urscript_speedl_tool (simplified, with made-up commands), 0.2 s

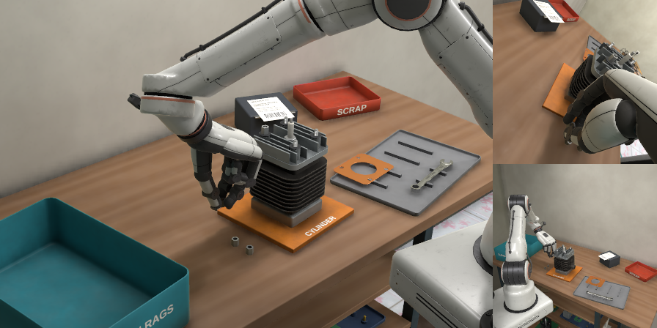R -29 813 1313, 0 100 0, 74 0 68, 0, tips 21 56 176, 34 79 178, 9 77 178, -15 61 80, -31 59 72. Base. Camera 904, 1 49 87, 100 -2 0

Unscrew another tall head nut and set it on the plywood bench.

speedl(in_tool([0.001, -0.001, 0.173, 0.02, -0.02, 0.25]), a=5)
rq_move(255)
set_thumb([0.000, 0.000, 0.000])
set_index([0.000, 0.000, 0.000])
set_middle([0.000, 0.000, 0.000])
set_ring([0.000, 0.000, 0.000])
set_little([0.000, 0.000, 0.000])
set_base([0.000, 0.000, 0.00])
